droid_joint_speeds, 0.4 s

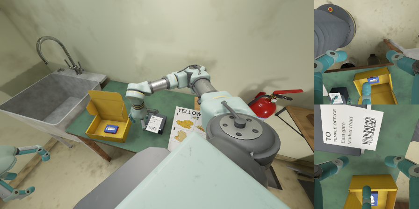R joints 69 49 -86 119 -140 103 118, 412 -222 125, 0 1 -100, -16 99 1, 73, tips 0 -45 146, 39 22 147, -39 22 147. L joints 89 46 -76 127 -127 125 93, 388 194 303, 0 0 -100, 57 82 0, 80, tips 0 48 147, 41 -24 146, -41 -24 147. Torso joints 459. Base. Head -42 49. Camera 84 -53 692, 49 -44 -75, -67 -75 0

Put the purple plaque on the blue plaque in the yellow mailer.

[-0.07, 0.54, 0.09, -0.42, 0.29, -0.31, -0.72, 0.46, 0.000, -0.005, 0.000, 0.004, 0.002, 0.000, -0.004, 0.002, 0.000, 0.00, 0.00, 0.00, 0.00, 0.00, 0.00, 0.00, 0.44, 0.000, 0.000, 0.000, 0.000, 0.000, 0.000, 0.000, 0.000, 0.000, 0.000, 0.000, 0.000, 0.000, 0.00, 0.00]
